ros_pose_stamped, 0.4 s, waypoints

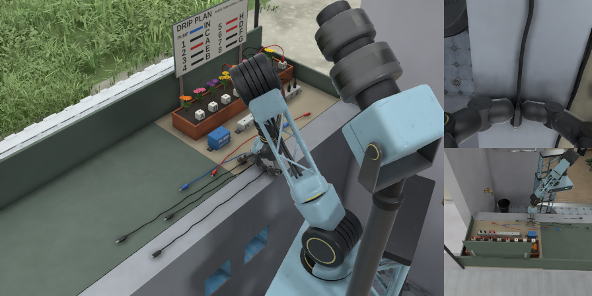R 429 -403 918, 0 -10 -99, 97 -25 2, 6, tips 0 -17 157, 30 118 163, 0 13 159, -30 108 169. Camera -88 957 2276, 36 -67 -65, -88 -47 0
pose: {position: {x: 0.4285, y: -0.4030, z: 0.9185}, orientation: {x: 0.790, y: 0.611, z: -0.033, w: 0.041}}
gripper: {position: 0.0065}
thumb: {thumb_x: 0.0000, thumb_y: -0.0168, thumb_z: 0.1566}
index: {index_x: 0.0303, index_y: 0.1176, index_z: 0.1633}
middle: {middle_x: 0.0000, middle_y: 0.0130, middle_z: 0.1590}
ring: {ring_x: -0.0303, ring_y: 0.1085, ring_z: 0.1693}

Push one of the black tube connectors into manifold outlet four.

pose: {position: {x: 0.4266, y: -0.4042, z: 0.9577}, orientation: {x: 0.812, y: 0.582, z: 0.006, w: 0.048}}
gripper: {position: 0.0000}
thumb: {thumb_x: 0.0000, thumb_y: -0.0020, thumb_z: 0.1484}
index: {index_x: 0.0303, index_y: 0.1093, index_z: 0.1695}
middle: {middle_x: 0.0000, middle_y: -0.0114, middle_z: 0.1434}
ring: {ring_x: -0.0303, ring_y: 0.1003, ring_z: 0.1743}
